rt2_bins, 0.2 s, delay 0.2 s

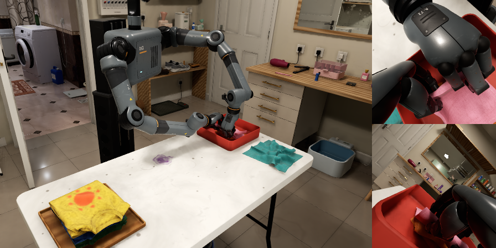R 473 171 51, 28 52 -80, 24 78 59, 14, tips 17 32 123, 25 63 125, 6 62 124, -13 41 66. L 550 140 50, 18 56 -81, 31 75 59, 17, tips 17 -30 123, 25 -63 124, 6 -63 124, -13 -40 67. Base. Camera 888 -1196 735, -37 82 -43, 90 43 4

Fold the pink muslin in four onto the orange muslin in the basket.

0 127 126 129 124 129 128 197 128 128 128 128 128 128 128 128 128 128 127 129 128 127 129 123 130 128 196 128 128 128 128 128 128 128 128 128 128 128 128 128 128 128
